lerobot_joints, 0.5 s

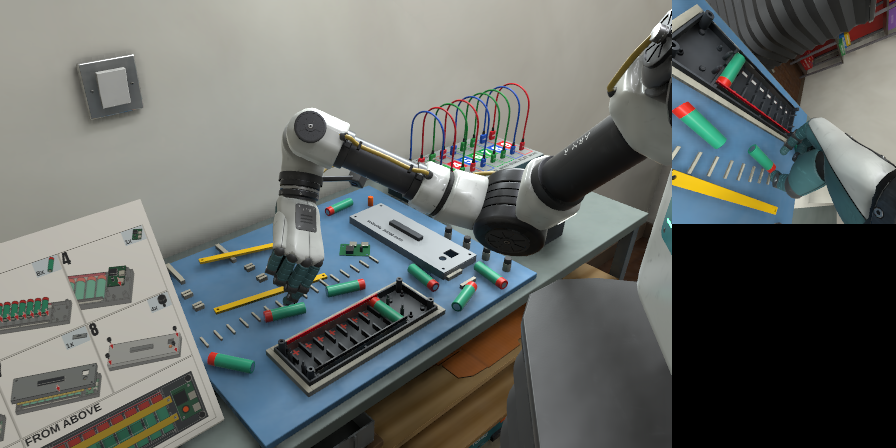R joints 20 30 94 70 -106 -116, 458 -299 68, 41 13 -90, -52 84 -12, 15, tips 15 26 124, 15 68 126, 7 43 74, -10 40 66, -21 39 59. Torso joints 430. Base. Camera 240 363 595, 17 -84 -51, -98 -20 -1
{"j1.pos": 20.2, "j2.pos": 30.4, "j3.pos": 93.8, "j4.pos": 70.4, "j5.pos": -106.1, "j6.pos": -115.6, "grip.pos": 15, "thumb_x.pos": 15.3, "thumb_y.pos": 25.8, "thumb_z.pos": 124.3, "index_x.pos": 15.1, "index_y.pos": 68.0, "index_z.pos": 125.6, "middle_x.pos": 6.5, "middle_y.pos": 43.2, "middle_z.pos": 74.0, "ring_x.pos": -10.0, "ring_y.pos": 40.0, "ring_z.pos": 66.1, "little_x.pos": -21.0, "little_y.pos": 39.1, "little_z.pos": 59.4, "t1.pos": 429.8, "forward.pos": 0.0, "left.pos": 0.0, "turn_left.pos": 0.0}

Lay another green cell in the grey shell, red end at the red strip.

{"j1.pos": 19.1, "j2.pos": 28.1, "j3.pos": 89.4, "j4.pos": 66.5, "j5.pos": -103.8, "j6.pos": -121.3, "grip.pos": 15, "thumb_x.pos": 15.3, "thumb_y.pos": 25.7, "thumb_z.pos": 124.3, "index_x.pos": 14.9, "index_y.pos": 67.4, "index_z.pos": 125.0, "middle_x.pos": 6.5, "middle_y.pos": 43.2, "middle_z.pos": 73.5, "ring_x.pos": -10.1, "ring_y.pos": 40.5, "ring_z.pos": 65.3, "little_x.pos": -21.3, "little_y.pos": 39.1, "little_z.pos": 59.1, "t1.pos": 429.8, "forward.pos": 0.0, "left.pos": -0.1, "turn_left.pos": 0.0}
